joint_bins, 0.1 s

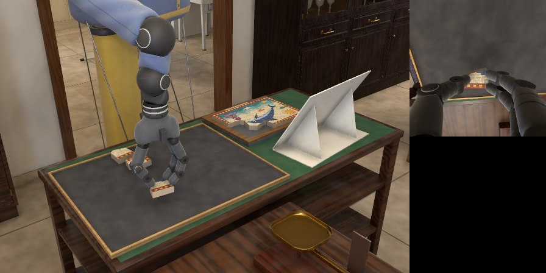R joints 92 63 -113 61 -72 10 28, 766 -809 93, 0 -1 -100, 48 88 -1, 30, tips 0 -27 177, 15 24 178, -15 28 178. Torso joints 779. Camera 1422 -1536 710, -51 73 -46, 82 57 -2

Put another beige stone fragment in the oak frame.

132 127 123 141 129 126 139 26 128 128 128 128 128 128 128 128 128 127
